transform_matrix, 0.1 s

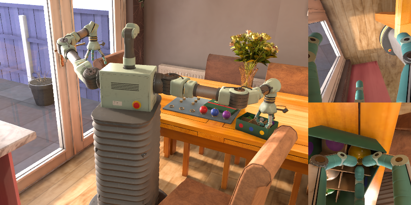R 137 -754 841, -4 0 -100, -68 73 3, 13, tips 0 -14 132, 13 7 132, -12 7 132. L 520 391 1043, 0 0 -100, 0 -100 0, 142, tips 0 82 147, 71 -41 147, -71 -41 147. Base. Camera -1516 -424 1619, 91 17 -38, 19 -98 1
right matrix: -0.732 -0.681 -0.039 0.137 -0.681 0.732 0.000 -0.754 0.029 0.027 -0.999 0.841; gripper: 0.013; thumb: 0.000 -0.014 0.132; index: 0.013 0.007 0.132; middle: -0.012 0.007 0.132
left matrix: 1.000 0.001 -0.002 0.520 0.001 -1.000 -0.001 0.391 -0.002 0.001 -1.000 1.043; gripper: 0.142; thumb: 0.000 0.082 0.147; index: 0.071 -0.041 0.147; middle: -0.071 -0.041 0.147
base: 0.000 0.000 0.000

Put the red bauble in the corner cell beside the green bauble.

right matrix: -0.731 -0.681 -0.040 0.138 -0.681 0.732 0.000 -0.752 0.029 0.027 -0.999 0.867; gripper: 0.016; thumb: 0.000 -0.017 0.132; index: 0.015 0.008 0.132; middle: -0.014 0.009 0.132
